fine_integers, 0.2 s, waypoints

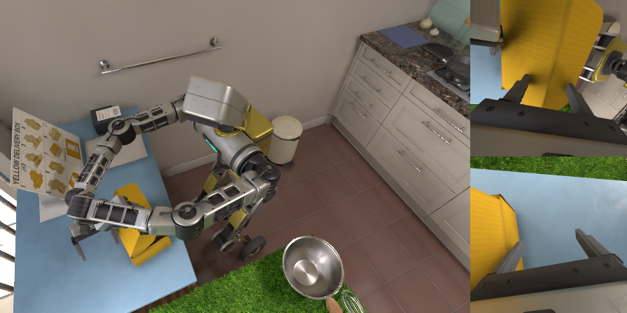R 610 6 80, 16 53 -83, 98 0 19, 102. L 462 30 195, -45 0 -89, -89 0 45, 72. Base. Camera 438 530 1057, -38 -46 -80, -80 61 3
61031,584,7975,-19150,-20190,-7570,10238,46201,3038,19497,19627,-19655,-4668,7186,0,0,0

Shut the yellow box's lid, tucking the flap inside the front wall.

60860,536,7978,-19146,-20196,-7567,10238,46119,2890,18994,20345,-20382,-3515,7175,-2,-2,-1
